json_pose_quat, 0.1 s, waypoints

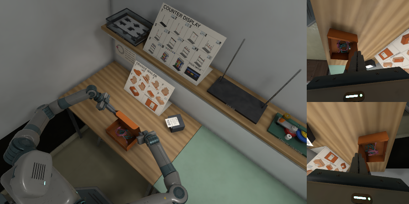R 673 -26 965, 27 56 -79, -90 43 0, 2. L 673 234 966, 28 -55 -79, 89 45 0, 2. Base. Camera 145 -397 2308, 49 30 -82, 64 -76 11
{"right": {"position": [0.673, -0.026, 0.965], "rotation": [0.276, -0.506, 0.798, 0.173], "gripper": 0.002}, "left": {"position": [0.673, 0.234, 0.966], "rotation": [0.279, 0.496, 0.805, -0.169], "gripper": 0.002}, "base": [0.000, 0.000, 0.000]}

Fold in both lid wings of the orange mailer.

{"right": {"position": [0.661, -0.014, 0.962], "rotation": [0.308, -0.254, 0.913, 0.086], "gripper": 0.003}, "left": {"position": [0.661, 0.221, 0.965], "rotation": [0.310, 0.246, 0.914, -0.086], "gripper": 0.004}}
